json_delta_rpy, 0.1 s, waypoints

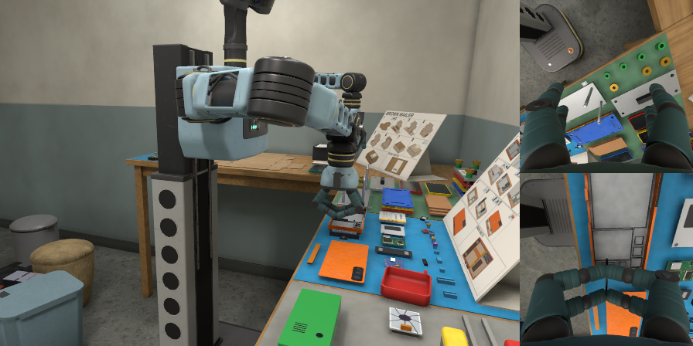R 360 -100 37, 0 0 -100, 100 -1 0, 0, tips 19 -5 107, 19 5 106, -19 6 107, -19 -6 108. L 331 370 154, 0 0 -100, 50 87 0, 112, tips 19 66 131, 19 -66 131, -19 -66 131, -19 66 131. Base. Camera 454 -912 321, -33 92 -21, 94 34 1

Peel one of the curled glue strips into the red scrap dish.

{"right": {"position": {"x": 42.4, "y": -61.9, "z": -1.4}, "rotation": {"roll": -0.1, "pitch": 0.0, "yaw": 0.5}, "thumb": {"thumb_x": 0.0, "thumb_y": 10.7, "thumb_z": -9.7}, "index": {"index_x": 0.0, "index_y": -15.6, "index_z": -15.6}, "middle": {"middle_x": 0.0, "middle_y": -17.4, "middle_z": -17.9}, "ring": {"ring_x": 0.0, "ring_y": 17.8, "ring_z": -18.1}}, "left": {"position": {"x": -0.4, "y": -0.4, "z": 0.5}, "rotation": {"roll": 0.1, "pitch": -0.5, "yaw": -0.3}, "index": {"index_x": 0.0, "index_y": -0.1, "index_z": 0.0}, "middle": {"middle_x": 0.0, "middle_y": -0.1, "middle_z": 0.0}, "ring": {"ring_x": 0.0, "ring_y": 0.1, "ring_z": 0.0}}, "base": {"forward": 0.7, "left": -0.1, "turn_left": 0.0}}
